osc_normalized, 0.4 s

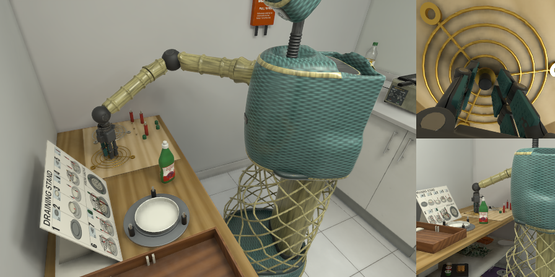R 875 -169 35, 0 0 -100, -86 50 0, 33. Base. Camera 443 948 845, -7 -84 -55, -100 7 2

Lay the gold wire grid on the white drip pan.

[0.000, 0.000, 0.000, 0.000, 0.000, 0.000, 0.99, 0.000, 0.000, 0.000]
